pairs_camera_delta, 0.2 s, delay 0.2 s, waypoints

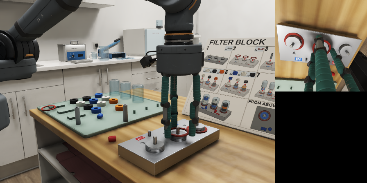R 98 89 555, 3 98 22, 11 21 -97, 51. Base. Camera 267, -2 -98 -22

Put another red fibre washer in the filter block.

position x=+0 y=+8 z=+2 rotation rx=+0.1 ry=+0.0 rz=-0.1 grip=-4 | base forward=+0 left=+1 turn_left=+0.0
